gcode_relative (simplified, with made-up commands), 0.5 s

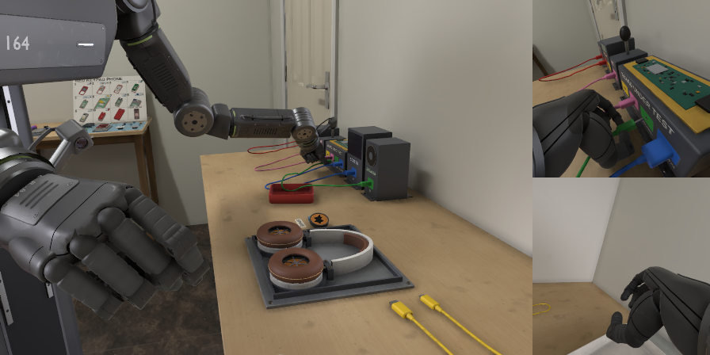R 478 -271 206, 62 24 -75, 76 -42 49, 10, tips 14 23 91, 15 56 91, 5 36 62, -8 34 56, -18 33 50. L 366 700 24, 43 25 -87, 49 -87 0, 1, tips 16 -28 90, 16 -46 92, 6 -38 53, -8 -36 47, -18 -35 43. Base. Camera 603 -460 343, -33 90 -29, 94 34 -4

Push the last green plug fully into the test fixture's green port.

T2 G91 G1 X-0.4 Y0.6 Z1.3 A0.0 B0.0 C0.0 S0.0
